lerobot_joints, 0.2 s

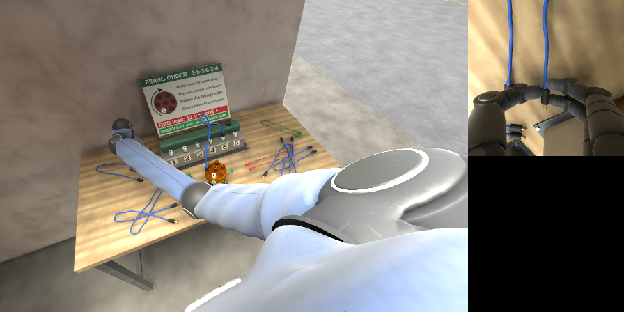R joints 38 -6 -16 58 43 -99 22, 937 -89 29, -1 1 -100, 66 -75 -1, 8, tips 0 -17 158, 15 10 160, -15 16 159. Torso joints 938. Base. Head -38 50. Camera 119 -51 899, 50 -40 -77, -62 -78 0
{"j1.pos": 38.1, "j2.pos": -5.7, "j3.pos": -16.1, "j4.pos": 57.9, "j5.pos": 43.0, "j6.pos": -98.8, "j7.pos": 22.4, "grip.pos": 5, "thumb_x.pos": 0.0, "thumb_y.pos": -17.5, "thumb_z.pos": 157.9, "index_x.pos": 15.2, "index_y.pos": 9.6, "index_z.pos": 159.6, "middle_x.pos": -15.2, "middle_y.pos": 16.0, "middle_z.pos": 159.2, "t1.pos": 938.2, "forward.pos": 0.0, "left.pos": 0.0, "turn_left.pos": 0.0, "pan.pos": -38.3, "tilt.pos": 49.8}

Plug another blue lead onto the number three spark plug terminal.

{"j1.pos": 37.1, "j2.pos": -4.5, "j3.pos": -18.4, "j4.pos": 61.4, "j5.pos": 45.1, "j6.pos": -97.0, "j7.pos": 24.0, "grip.pos": 0, "thumb_x.pos": 0.0, "thumb_y.pos": -7.5, "thumb_z.pos": 153.4, "index_x.pos": 15.2, "index_y.pos": 1.1, "index_z.pos": 155.6, "middle_x.pos": -15.2, "middle_y.pos": 8.5, "middle_z.pos": 156.2, "t1.pos": 938.3, "forward.pos": 0.1, "left.pos": 0.0, "turn_left.pos": 0.0, "pan.pos": -38.3, "tilt.pos": 49.8}
